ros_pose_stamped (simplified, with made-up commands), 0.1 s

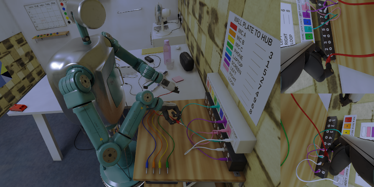R 457 -190 148, 44 -49 -75, 67 73 -8, 2, tips 18 34 106, 19 57 109, 6 45 62. L 464 74 150, 39 52 -76, -75 66 7, 2, tips 18 -34 106, 18 -58 108, 7 -45 63. Base. Camera 401 -749 778, -15 78 -60, 99 7 -15
right_pose: {position: {x: 0.4565, y: -0.1897, z: 0.1481}, orientation: {x: 0.325, y: 0.878, z: -0.163, w: 0.312}}
right_gripper: {position: 0.0019}
right_thumb: {thumb_x: 0.0178, thumb_y: 0.0341, thumb_z: 0.1063}
right_index: {index_x: 0.0189, index_y: 0.0574, index_z: 0.1086}
right_middle: {middle_x: 0.0063, middle_y: 0.0446, middle_z: 0.0624}
left_pose: {position: {x: 0.4640, y: 0.0745, z: 0.1500}, orientation: {x: -0.374, y: 0.859, z: 0.172, w: 0.304}}
left_gripper: {position: 0.0020}
left_thumb: {thumb_x: 0.0178, thumb_y: -0.0342, thumb_z: 0.1062}
left_index: {index_x: 0.0183, index_y: -0.0578, index_z: 0.1080}
left_middle: {middle_x: 0.0067, middle_y: -0.0447, middle_z: 0.0631}
base: {forward: 0.0000, left: 0.0000, turn_left: 0.000}

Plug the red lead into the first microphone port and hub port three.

right_pose: {position: {x: 0.4709, y: -0.1387, z: 0.1713}, orientation: {x: 0.221, y: 0.911, z: -0.129, w: 0.323}}
right_gripper: {position: 0.0000}
right_thumb: {thumb_x: 0.0188, thumb_y: 0.0426, thumb_z: 0.1023}
right_index: {index_x: 0.0198, index_y: 0.0499, index_z: 0.1041}
right_middle: {middle_x: 0.0063, middle_y: 0.0447, middle_z: 0.0623}
left_pose: {position: {x: 0.4835, y: 0.0778, z: 0.1868}, orientation: {x: -0.285, y: 0.893, z: 0.149, w: 0.314}}
left_gripper: {position: 0.0000}
left_thumb: {thumb_x: 0.0185, thumb_y: -0.0426, thumb_z: 0.1025}
left_index: {index_x: 0.0201, index_y: -0.0492, index_z: 0.1033}
left_middle: {middle_x: 0.0067, middle_y: -0.0447, middle_z: 0.0630}
base: {forward: 0.0000, left: -0.0001, turn_left: 0.000}
